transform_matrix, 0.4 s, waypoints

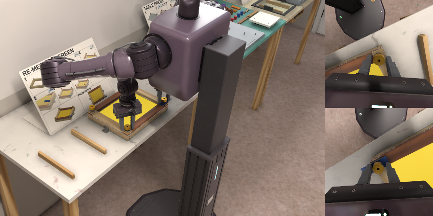R 226 -155 68, 0 0 -100, 42 91 0, 35. L 226 110 68, 0 0 -100, 49 87 0, 35. Base. Camera -576 1069 1131, 44 -66 -61, -80 -59 7
right matrix: -0.907 0.421 -0.001 0.226 0.421 0.907 0.000 -0.155 0.001 -0.001 -1.000 0.068; gripper: 0.035
left matrix: -0.873 0.488 -0.001 0.226 0.488 0.873 0.000 0.110 0.001 -0.001 -1.000 0.068; gripper: 0.035
base: 0.000 0.000 0.000

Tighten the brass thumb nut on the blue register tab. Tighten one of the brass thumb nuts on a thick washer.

right matrix: -0.905 0.425 -0.002 0.226 0.425 0.905 0.000 -0.156 0.001 -0.001 -1.000 0.067; gripper: 0.000
left matrix: -0.871 0.491 -0.003 0.226 0.491 0.871 0.000 0.110 0.002 -0.001 -1.000 0.068; gripper: 0.000
